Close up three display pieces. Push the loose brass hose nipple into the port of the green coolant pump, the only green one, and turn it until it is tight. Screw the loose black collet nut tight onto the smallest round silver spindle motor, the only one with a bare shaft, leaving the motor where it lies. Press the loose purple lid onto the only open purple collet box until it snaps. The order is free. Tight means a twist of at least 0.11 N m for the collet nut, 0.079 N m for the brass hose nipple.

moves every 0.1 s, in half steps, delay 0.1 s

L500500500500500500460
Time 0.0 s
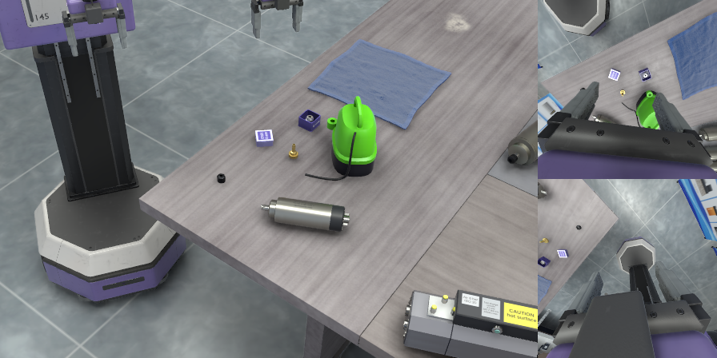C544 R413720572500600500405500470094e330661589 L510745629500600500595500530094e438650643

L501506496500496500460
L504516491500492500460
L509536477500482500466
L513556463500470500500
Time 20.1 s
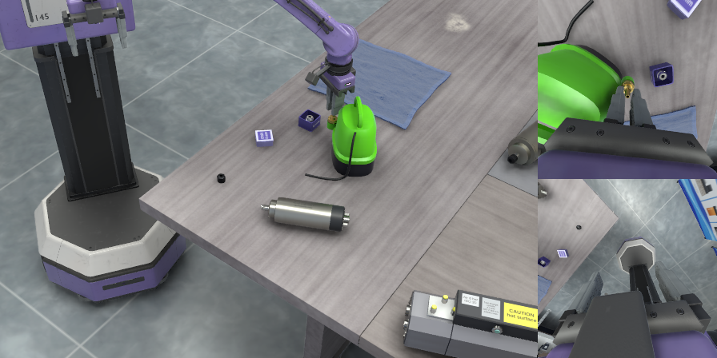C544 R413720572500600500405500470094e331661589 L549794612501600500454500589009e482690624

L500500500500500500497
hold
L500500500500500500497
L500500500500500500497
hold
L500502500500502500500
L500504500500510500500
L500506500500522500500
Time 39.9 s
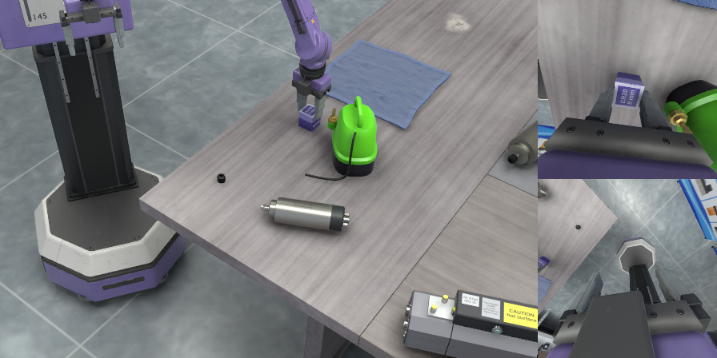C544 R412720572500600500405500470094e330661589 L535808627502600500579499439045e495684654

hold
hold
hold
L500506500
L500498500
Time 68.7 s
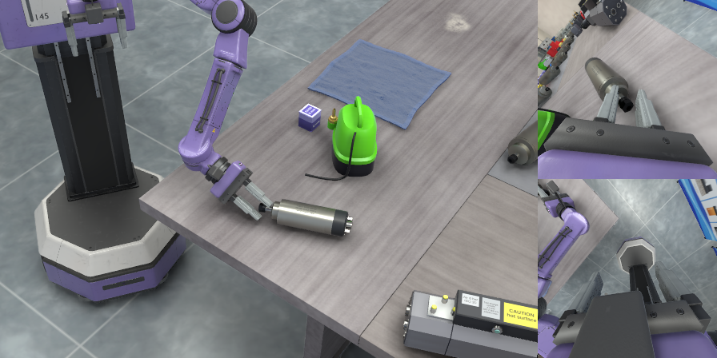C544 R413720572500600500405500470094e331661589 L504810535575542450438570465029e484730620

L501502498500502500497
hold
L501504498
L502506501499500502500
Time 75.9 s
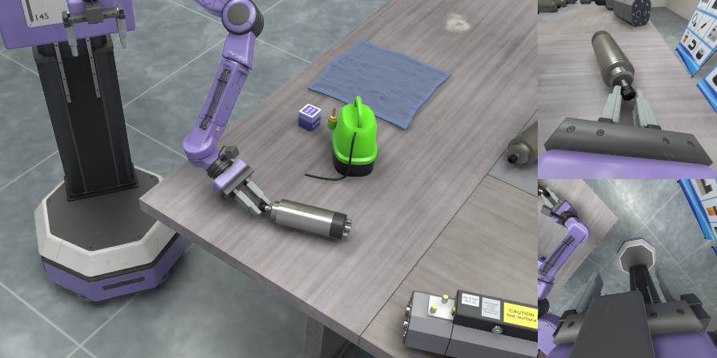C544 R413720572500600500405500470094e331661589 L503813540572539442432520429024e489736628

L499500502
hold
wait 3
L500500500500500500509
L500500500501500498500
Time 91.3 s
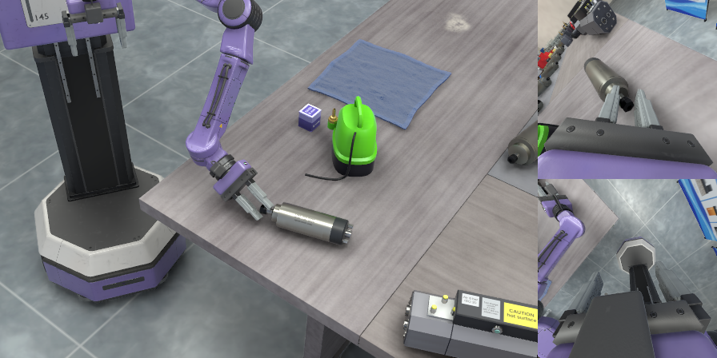C544 R413720572500600500405500470094e331661589 L504810534568543441433569474028e488729624

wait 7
L502504501492500504497
L502504501487500508500
L503506502479498513500
L503508502478498514500
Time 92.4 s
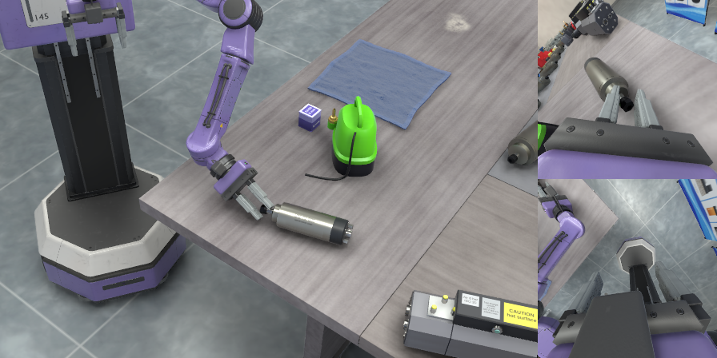C544 R413720572500600500405500470094e331661589 L504810534567542439432567471028e488730625

L505510503477500516500
L505514503480500515500
L503514502485500511500
hold
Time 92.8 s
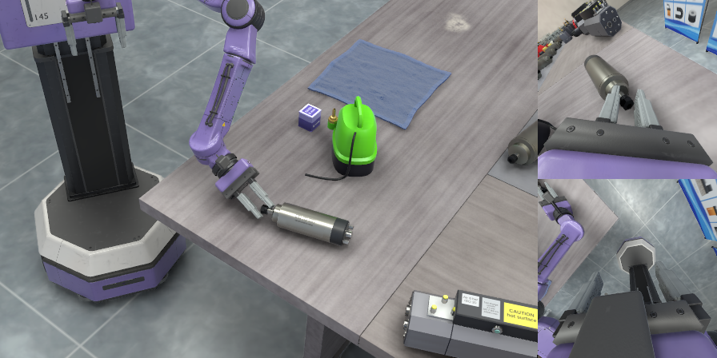C544 R412720572500600500405500470094e331661589 L505810535565538435428558462027e490731627

hold
L501506498501502503497
hold
hold
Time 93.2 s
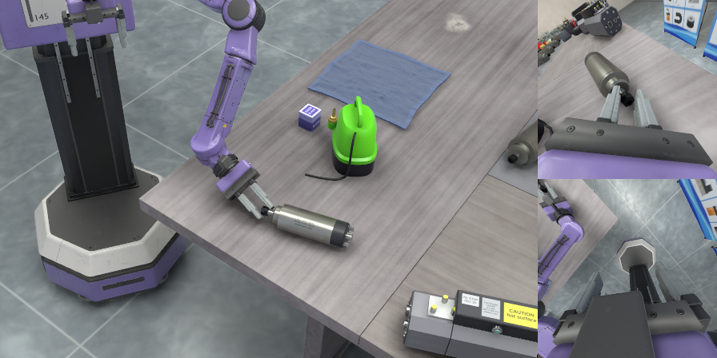C544 R412720572500600500405500470094e331661589 L505811535565538434427556461026e490732628

hold
L500504500501500503500
hold
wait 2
L500506500494498508500
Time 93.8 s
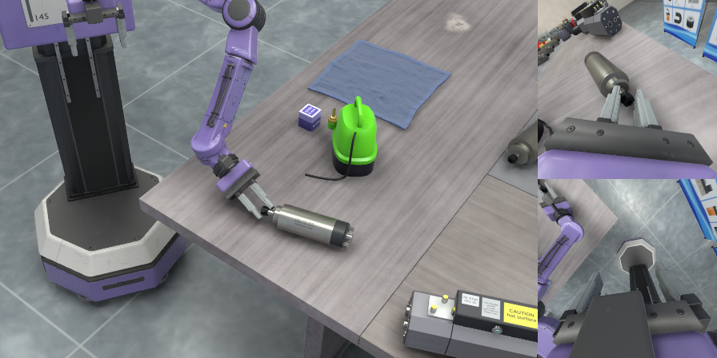C544 R413720572500600500405500470094e331661589 L505811535565538434427555460026e490732628

L501508503487496515500
L501510503481496524500
L501512506479496527500
L501514506478496529500
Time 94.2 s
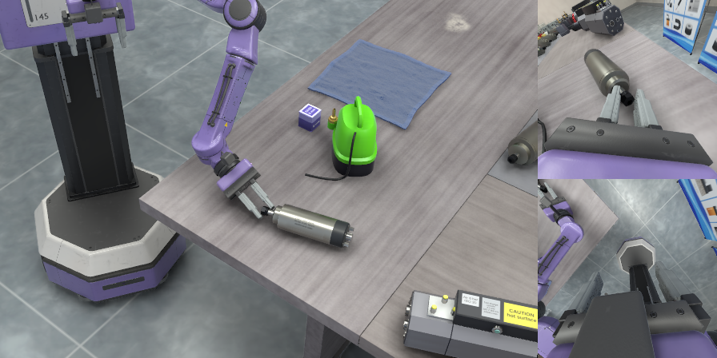C544 R412720572500600500405500470094e331661589 L505811535563538432423545454026e491733630

L501512503479496527500
L502512501477498526500
L501512503480498525500
L500510500485500519500
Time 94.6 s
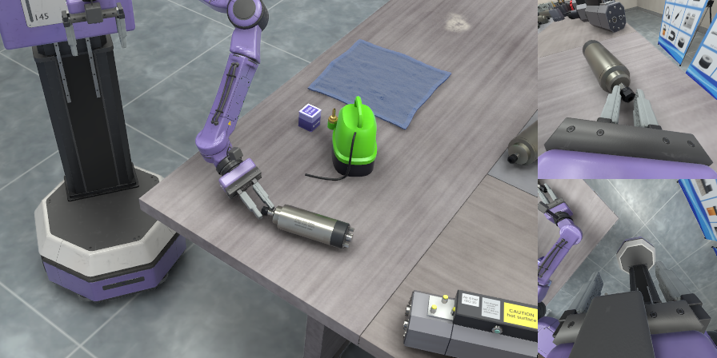C544 R413720572500600500405500470094e331661589 L505812536559537429419530449025e493734632

hold
L500506500
hold
L500504500501500503500
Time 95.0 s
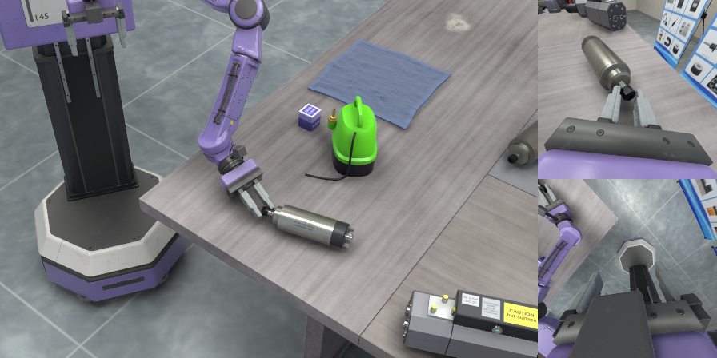C544 R413720572500600500405500470094e331661589 L505813536557537427418522447025e493735634

hold
L501504498502500501497
hold
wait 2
L497504501501500503496
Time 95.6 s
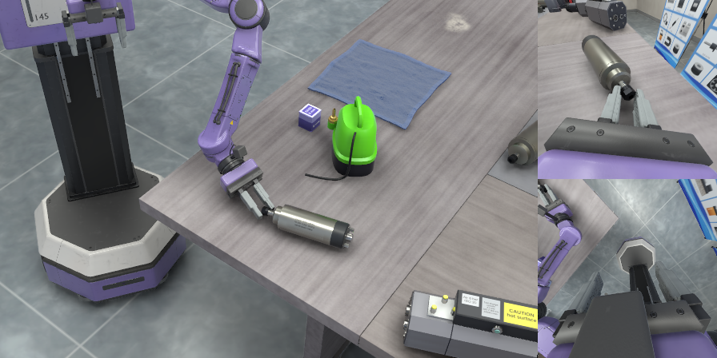C544 R413720572500600500405500470094e331661589 L505813536557537427418522447025e493735634

L495502504
L487502508
L479502513502502501500
L472502517
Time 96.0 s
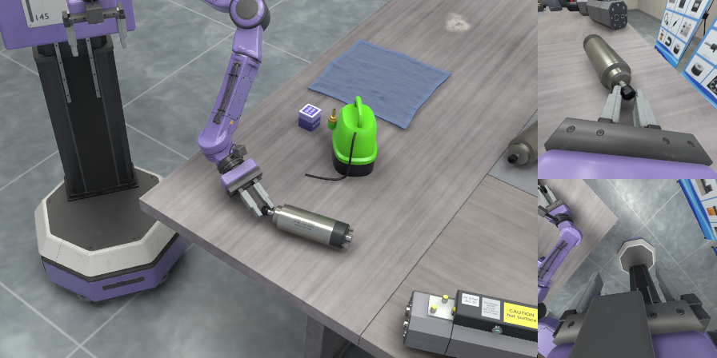C544 R413720572500600500405500470094e331661589 L504813537557538427418521446024e494735635

L470502518
L469502520
L469502520
L470502518
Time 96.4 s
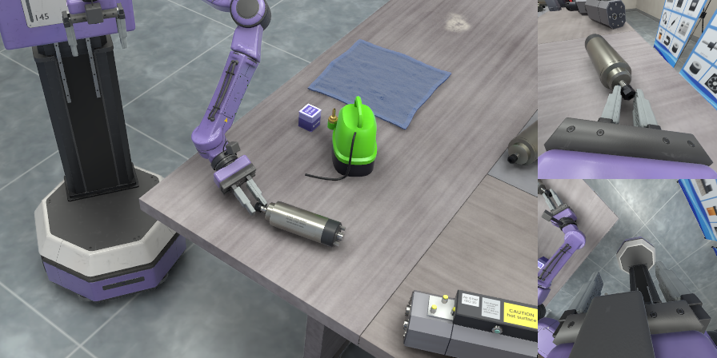C544 R413720572500600500405500470094e331661589 L500813540557538427418521447024e494735635

L473502518
L478502514500502500506
L483502510
L488502507
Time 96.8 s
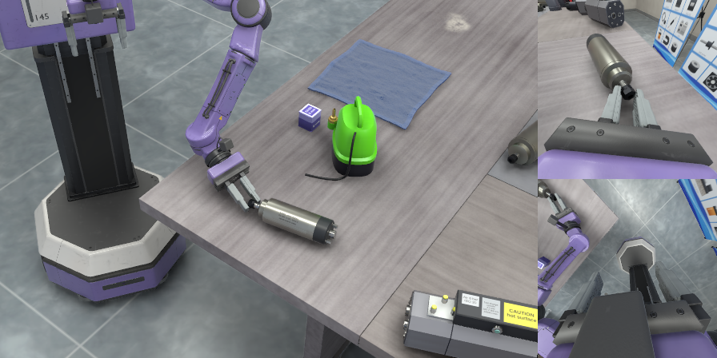C544 R413720572500600500405500470094e331661589 L496813543557538427418521447024e494734636

hold
hold
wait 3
L497502501502500501514
L500500500
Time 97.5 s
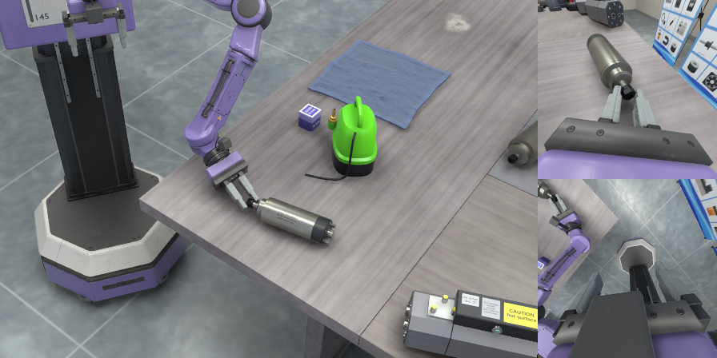C544 R413720572500600500405500470094e331661589 L495813543557537427418521447024e495734636

L498494503
L497478505
L493452510504502501500
L495428511510506500500
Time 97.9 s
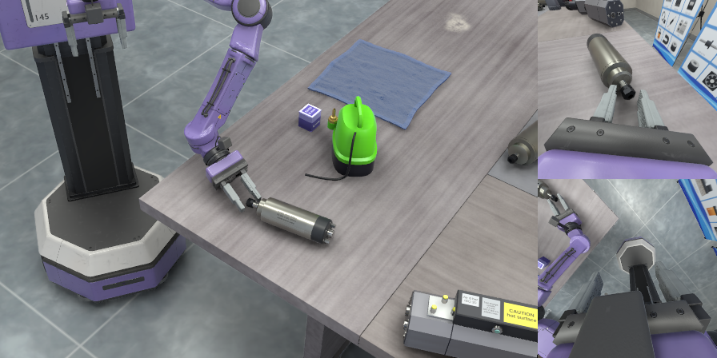C544 R413720572500600500405500470094e331661589 L495812543557538427418521447038e495734636

L502412504520512499500
L511408495530518499500
L516406487537522499500e527438550
L519406484542524499500
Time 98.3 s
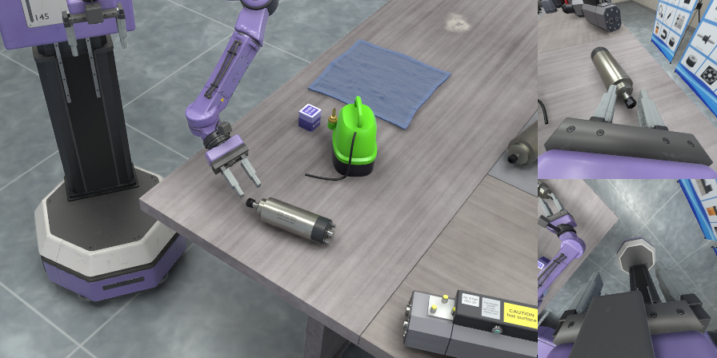C544 R413720572500600500405500470094e331661589 L496798544552546428415527455038e500723644

L519404484542524499500
L517404485542524499500
L519404486542524499500
L519404486543524498500
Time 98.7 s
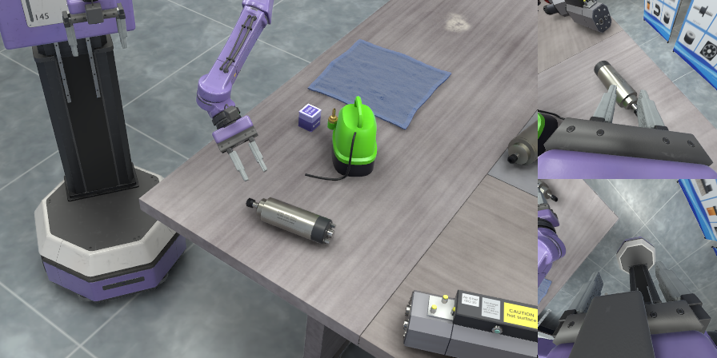C544 R413720572500600500405500470094e331661589 L499783542544562435410536474038e502713649

L521404487543524498500
L521404487542524499500
L521404487543524501500
L518404488543526501500
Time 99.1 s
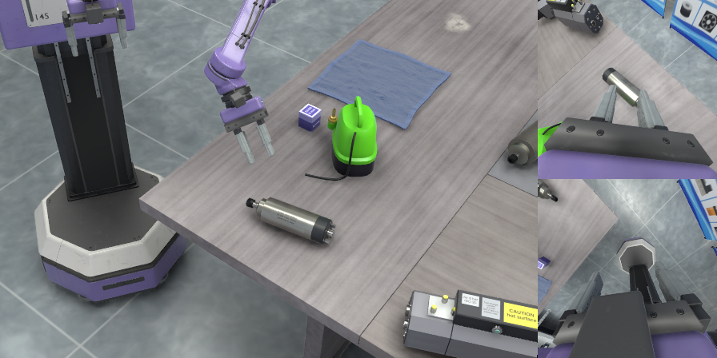C544 R413720572500600500405500470094e331661589 L502768540537575446409541495038e501704648

L518404488543526501500
L520402489542526499500
L520402489543524498500
L521402490543524498500
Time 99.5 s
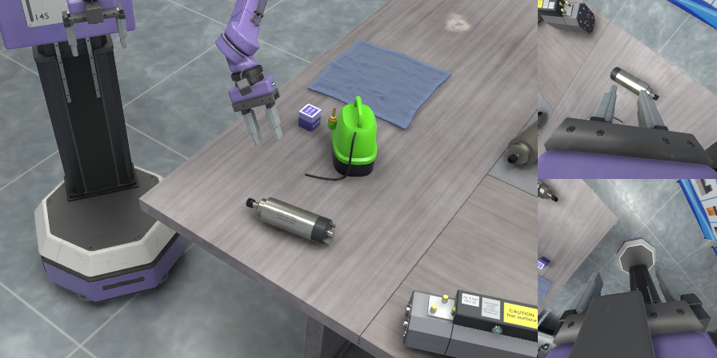C544 R413720572500600500405500470094e331661589 L506752538530587460410539517038e496695642

L518404491542524499500
L518410491537522499500
L515426493530518499500
L511448495523514499500
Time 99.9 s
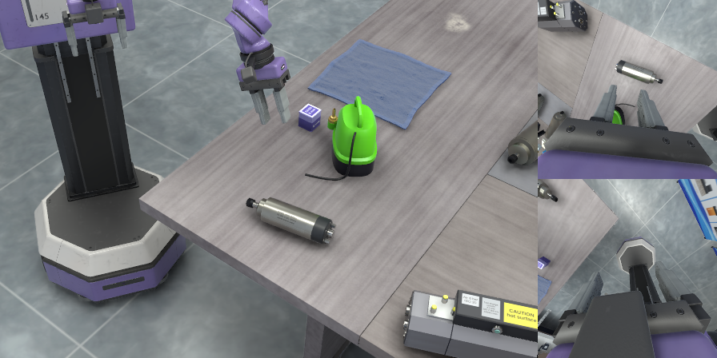C544 R413720572500600500405500470094e331661589 L509738536526594477413533536038e487688631

L507470497
hold
hold
hold
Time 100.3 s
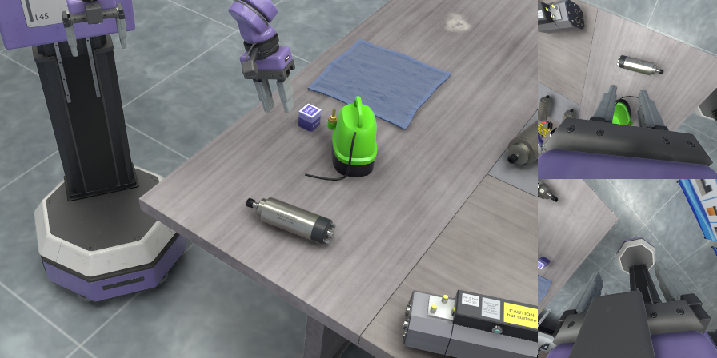C544 R413720572500600500405500470094e331661589 L510732536526595483415530543038e484687628

hold
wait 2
R501502496498502499500
R503504492496506499500
R506506485494514498500
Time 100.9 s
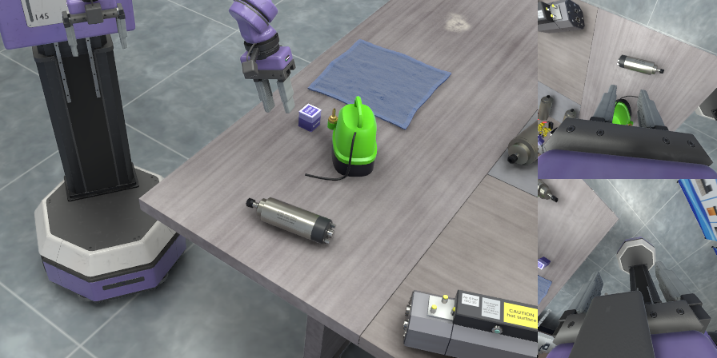C544 R413720571500600500405500470094e331661589 L510732536526595483415531543038e484687628

R510510475489520498500e506508495
R514512469486526495500e508510491
R518516459485532494500e511514488
R523518453481538492500e512514489
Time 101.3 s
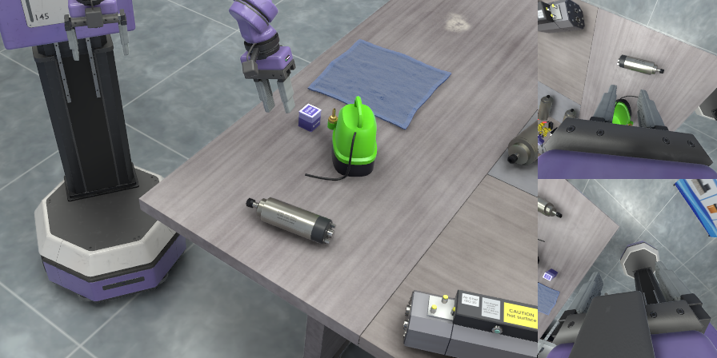C544 R414722568501600494402500481094e331662588 L510732536526595483415531543038e484687628

R527520446479544488500e513516487
R531522441475548483500e515518486
R534522436473552479500e516518484
R537522431473556476500e517522485
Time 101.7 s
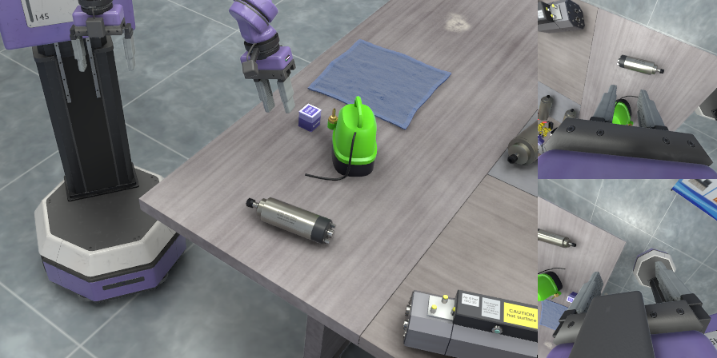C544 R420726558506598480401507508094e334665586 L510732536526595483415531543038e484687628

R541522429473558472500e520524482
R547520428473560465500e521526483
R552518427473562458500e520528482
R557516430475562451500e521530483
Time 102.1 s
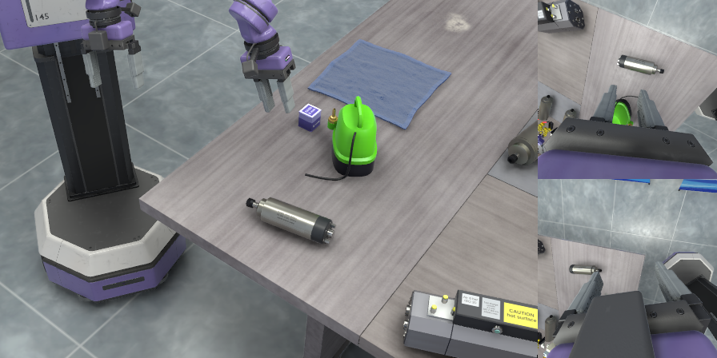C544 R427729546513592463411527537094e338669583 L510732536526595483415531543038e484687628

R561516433476560447500e522532481
R565514438479558442500e524534483
R570512441484556435500e524536483
R572510448487552430500e524536483
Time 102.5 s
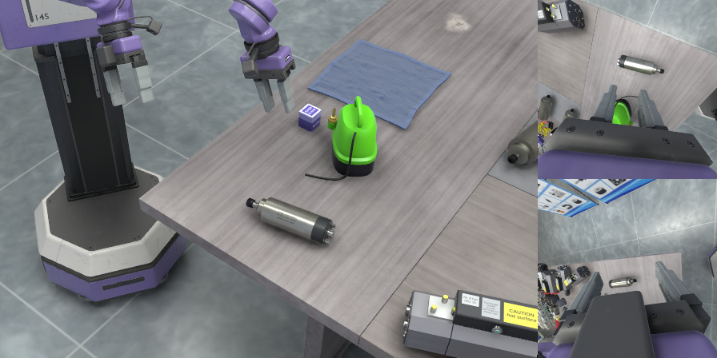C544 R435731537522583448436552556094e341673581 L510732536526595483415531543038e484687628

R575510457492548427500
R577508465496544425500
R579508474503538422500
R579508484508532421500
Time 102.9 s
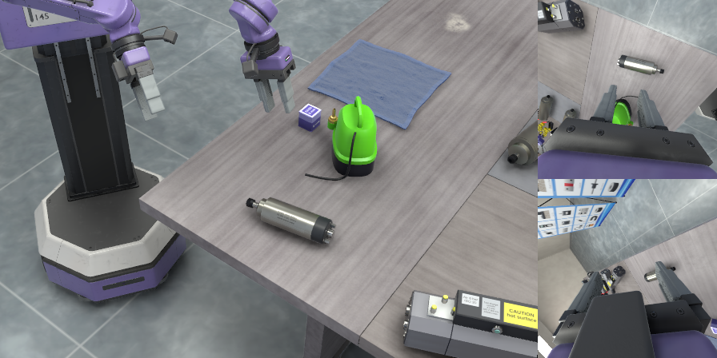C544 R447733530537569437478572566094e345679578 L510732536526595483415531543038e484687628

R579508491513526421500e521542487
R578510503517522422500e523540491
R575510510522518425500e523538494
R574512519527512429500e522540493
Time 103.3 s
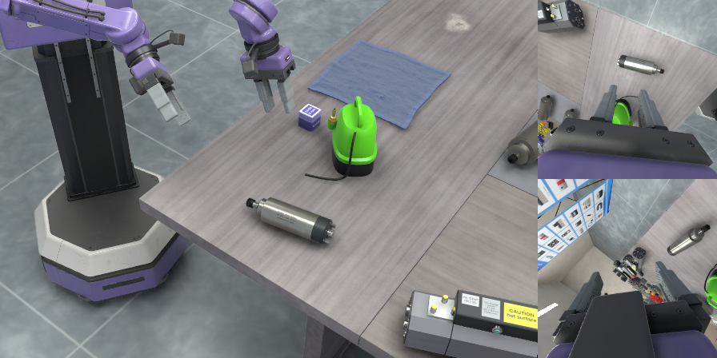C544 R461735529555552435523565572094e350688576 L510732536526595483415531543038e484687628

R570514526532508432500e517540492
R566516531534504436500e521538495
R561518535535502442500e517536497
R555520540536500447500e517536497
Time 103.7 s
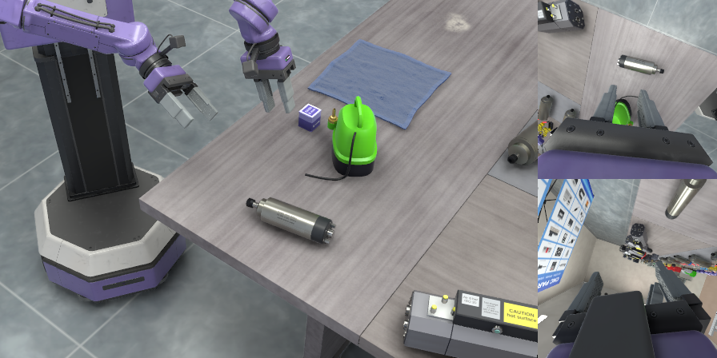C544 R472737533569541441545539580094e353694575 L510732536526595483415531543038e484687628

R549518541537498453500e515536496
R545518540537496457500e512534496
R541520540536494464500e510528500
R534520538534494468500e512524501
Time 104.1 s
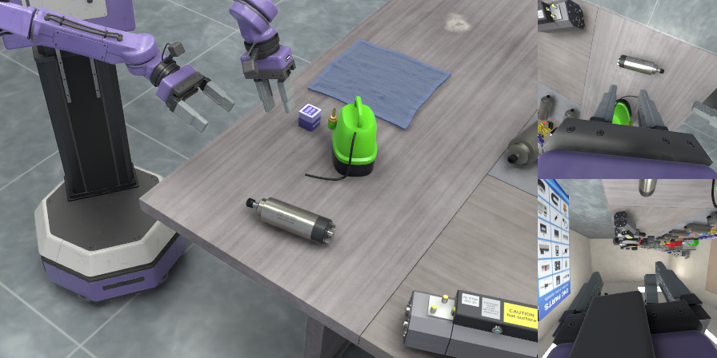C544 R479740539578535449550513586094e355698575 L510732536526595483415531543038e484687628

R528520536532494474500e512522501
R523516533527494478500e506520499
R520514531524494483500e506518499
R516512526521496487500e504514501
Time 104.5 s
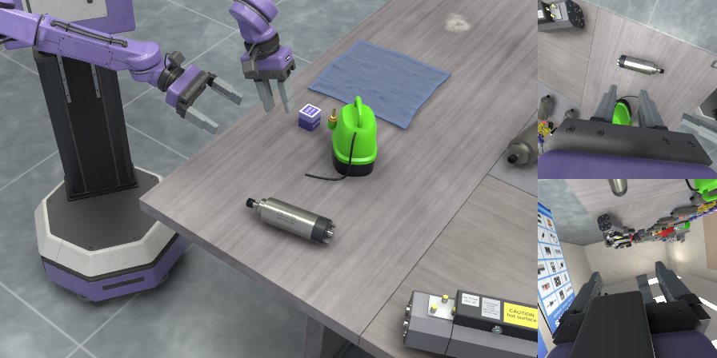C544 R484743544585531457548491587094e357702575 L510732536526595483415531543038e484687628

R511510520517498490500e504510501
R507508515512498493500
R504504508
hold
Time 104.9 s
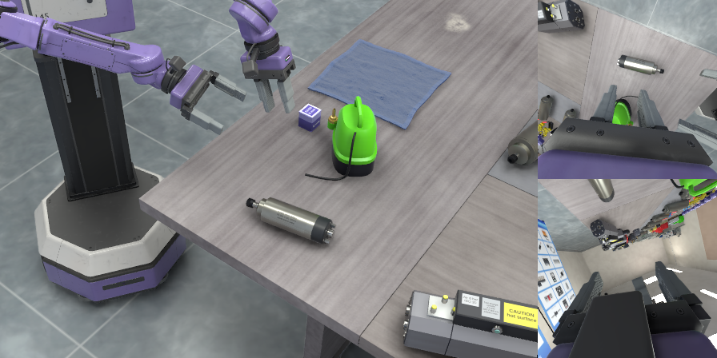C544 R486745548587530462545480587094e358704575 L510732536526595483415531543038e484687628

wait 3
R500504500 L499502502
R500512500e500512500 L500510500e502516501
R500524500e500524500 L500522500e502528501
R500536500e500536500 L498536499e500542500
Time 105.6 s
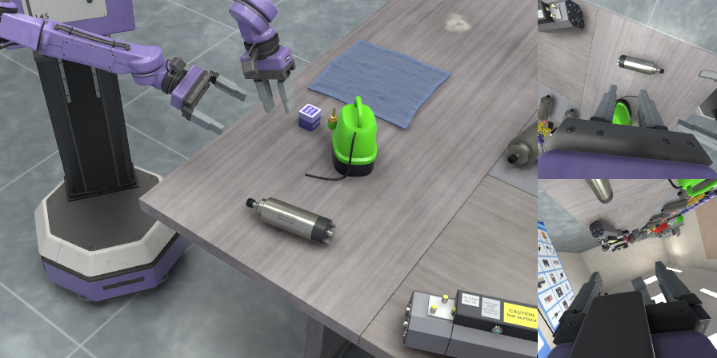C544 R486746548587530462545480587094e358706575 L510733536526595483415531543038e484689628

R500546500e498546499 L498548499e500548500
R500556500e498556499 L498558499e502554501
R500564500e499564497 L500566500e503556502
R498560499e499560497 L500560500e502554501
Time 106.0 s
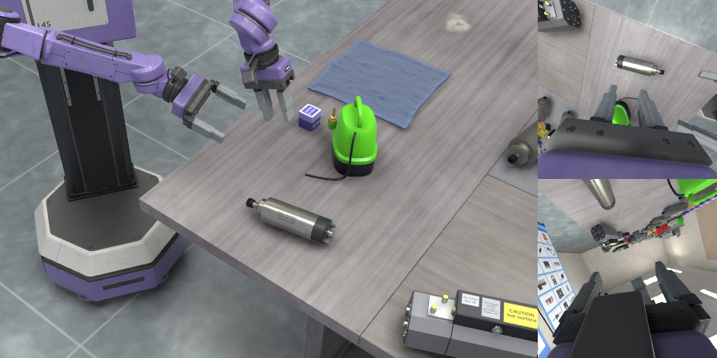C544 R486754548587530462545480587094e358714575 L510741536526595483415531543038e484697628

R498556499e498556499 L500556500e502552501
R498550499e500550500 L499548502e500550500
R499550502e500550500 L499550502e500552500
R499552502e500552500 L499552502e500554500
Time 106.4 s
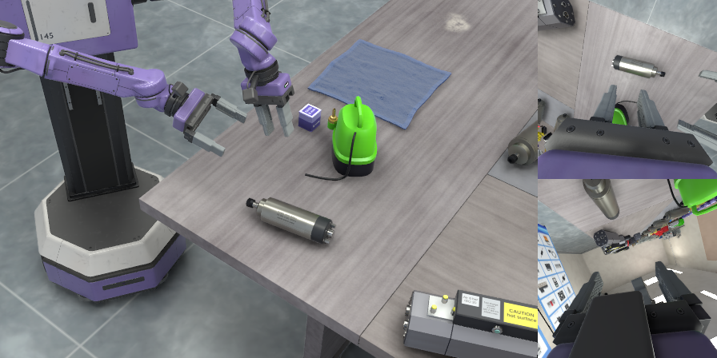C544 R486762548587530462545479587094e358721575 L510749536526595483415531543038e484703628

R500554500e500554500 L500554500e500554500
R500552500e500552500 L500552500e500554500
R500554500e500554500 L500554500e500554500
R500554500e500554500 L500554500e500554500
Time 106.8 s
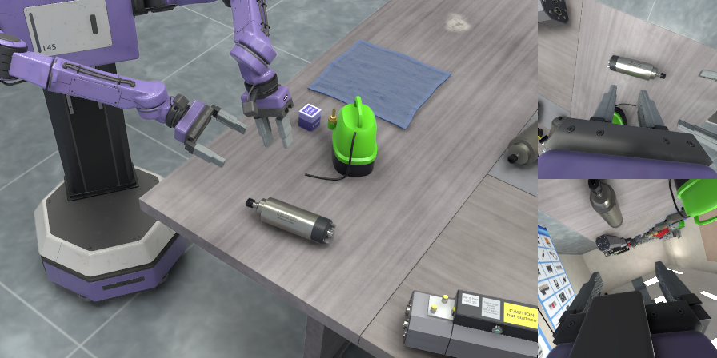C544 R486771548587530462545480587094e358731575 L510759536526595483415531543038e484714628

R500554500e500554500 L499554502e500554500
R500554500e500556500 L500554500e500554500
R500554500e500554500 L498554499e500554500
R500548500e500550500 L498548499e500552500
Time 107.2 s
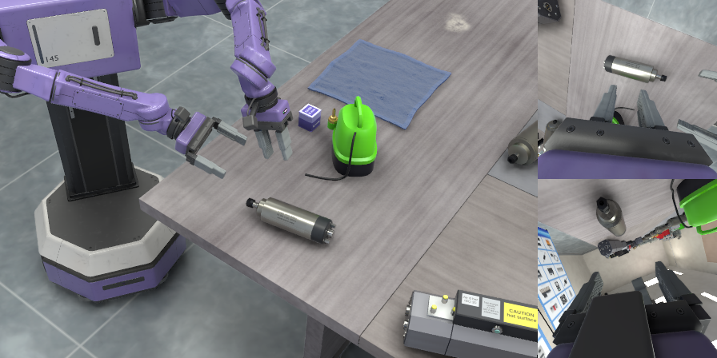C544 R486779548587530462545480587094e358738575 L510767536526595483415531543038e484720628

R500546500e500548500 L498546499e500550500
R499546502e500546500 L499546502e499548502
R499550502e500550500 L502550501e499550502
R500552500e500552500 L500552500e499552502
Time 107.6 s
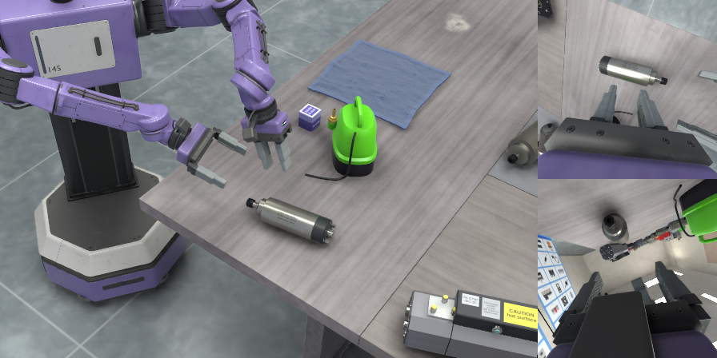C544 R486788548587530462545480587094e358748575 L510775536526595483415531543038e484731628

R498552499e500554500 L500552500e500552500
R498554499e500554500 L498554499e500554500
R500554500e500554500 L499554502e500554500
R500554500e500554500 L499554502e500554500
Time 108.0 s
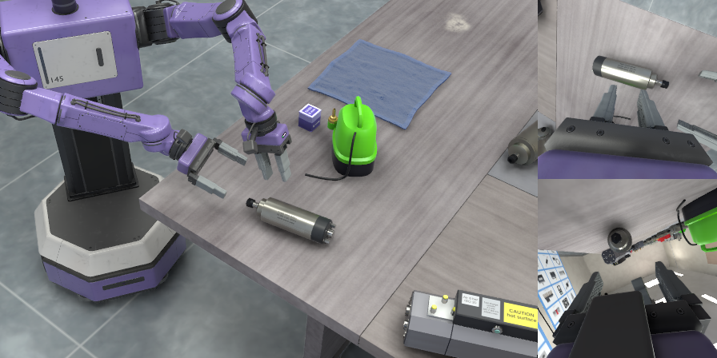C544 R486797548587530462545480587094e358756575 L510784536526595483415531543038e484739628

R500552500e500554500 L500552500e500554500
R500550500e500550500 L500550500e500552500
R500544500e499546502 L500544500e498550499
R499536502e499538502 L500536500e496544499
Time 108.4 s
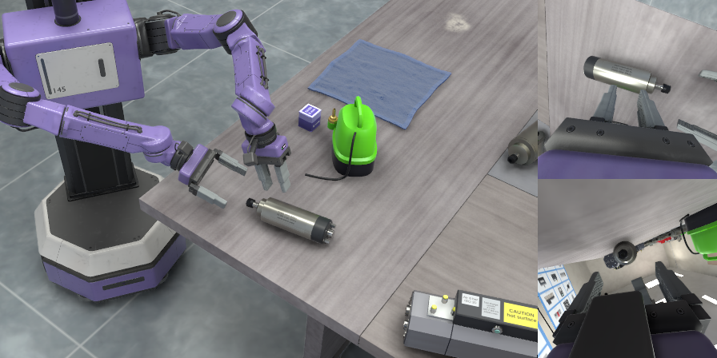C544 R486805548587530462545480587094e358765575 L510792536526595483415531543038e484747628

R499524502e499526502 L500524500e496532499
Re497514501
hold
hold
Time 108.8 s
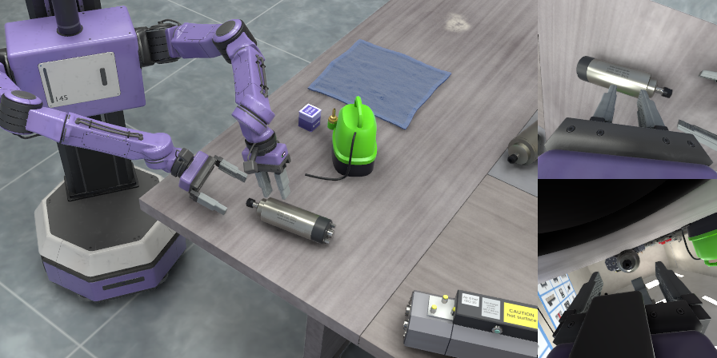C544 R486809548587530462545480587094e358768575 L510796536526595483415531543038e484751628

hold
hold
Re492524490
Re488548482
Re483566479
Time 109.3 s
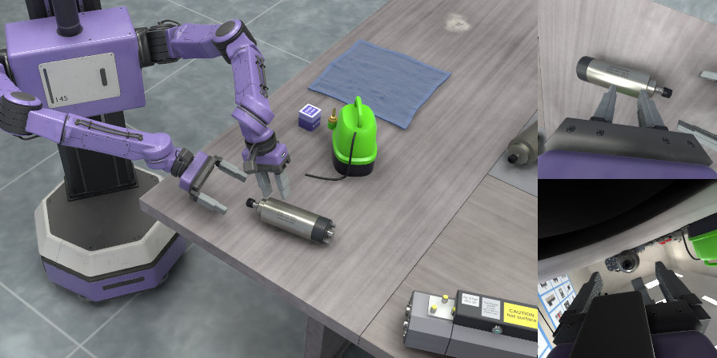C544 R486809548587530462545480587094e358768575 L510796536526595483415531543038e484751628

Re484572481
R499500497501500498460e486578485 L500500500500500500540e500500500
R504502498501500498460e496568495 L498500499500500500540
R509504494501500498460e505548503 L497504501503500499540
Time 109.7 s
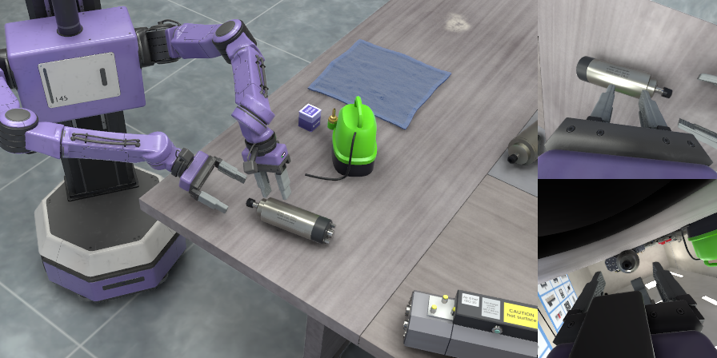C544 R486809548587530462545479587055e355782572 L510796536526595483415531543074e484751628

R521508487501500498473 L497508501504500498520
R536510483502500497500 L498508499505500496500
R541514479 L498510499505500496500
R541510482 L498510499505500496500
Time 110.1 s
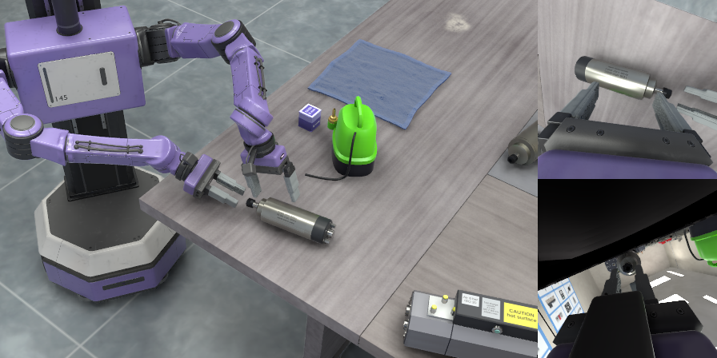C544 R490810546588530462545478587028e357785574 L510797536527595485415531544094e483751627

R530506484 L497510501507502497500
R522500489 L496510499
L496506499504500498500
L498504499
